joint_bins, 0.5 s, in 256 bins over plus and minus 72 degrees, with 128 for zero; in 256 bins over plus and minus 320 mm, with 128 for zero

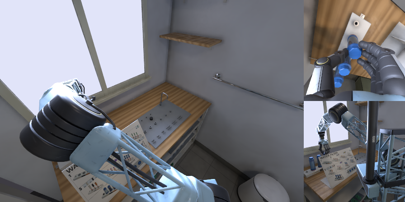R joints -72 47 -43 78 30 72 145, 579 552 1018, -4 -7 -100, -47 -88 8, 37, tips 0 -29 176, 30 20 177, 0 32 179, -30 20 177. Torso joints 476. Base. Camera 25 195 1637, 76 -8 -64, -10 -99 0

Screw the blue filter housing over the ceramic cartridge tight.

131 124 138 130 117 122 87 90 128 123 128 128 133 128 128 131 128 128 133 128 128 128 128 128
